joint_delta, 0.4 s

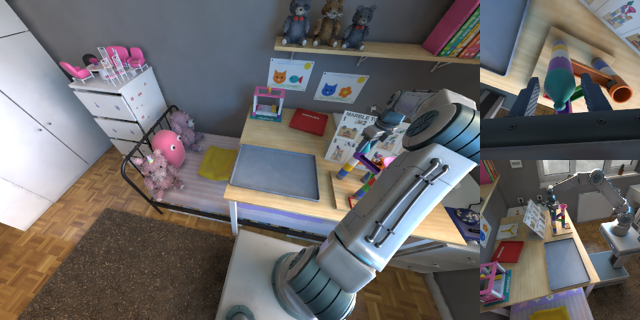R joints 33 43 16 72 -11 68 -50, 623 -249 259, -1 0 -100, 54 -84 -1, 54. Torso joints 529. Base. Camera -3 169 784, 61 16 -77, 25 -97 0

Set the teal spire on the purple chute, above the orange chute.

R500499500498500503500501 B500500500
